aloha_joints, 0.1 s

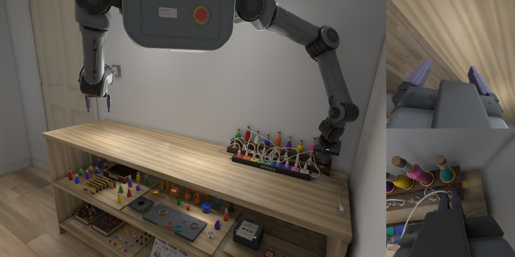R joints 2 77 -121 78 52 -27 133, 20 -682 73, 42 -39 -82, -68 -73 0, 10. L joints 26 10 -7 74 54 -105 -51, 544 348 206, 0 0 -100, 0 -100 0, 94. Torso joints 787. Base. Camera -800 120 479, 94 -22 -28, -21 -98 3
[0.447, 0.176, -0.124, 1.294, 0.947, -1.833, -0.893, 1.00, 0.043, 1.348, -2.107, 1.354, 0.910, -0.472, 2.323, 0.11, 0.787, 0.000, 0.000, 0.000]

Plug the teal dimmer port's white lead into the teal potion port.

[0.447, 0.177, -0.125, 1.295, 0.947, -1.834, -0.893, 1.00, 0.028, 1.328, -2.104, 1.341, 0.932, -0.497, 2.326, 0.00, 0.787, 0.000, 0.000, 0.000]
